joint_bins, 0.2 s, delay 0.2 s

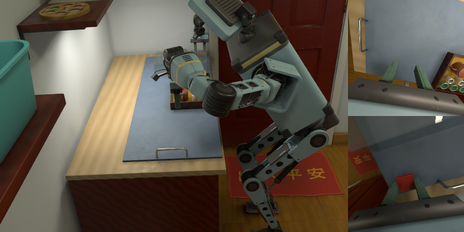R joints 134 103 -96 102 -92 95 -86, 340 -619 33, 1 0 -100, 100 -9 1, 41. L joints 143 51 -90 114 108 -99 65, 455 231 156, 0 0 -100, 0 -100 0, 46. Torso joints 312. Base. Camera 377 1623 931, 6 -85 -52, -100 -3 -7

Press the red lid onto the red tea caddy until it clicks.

150 120 133 131 132 154 138 72 128 128 128 128 128 128 128 107 128 128 128 128
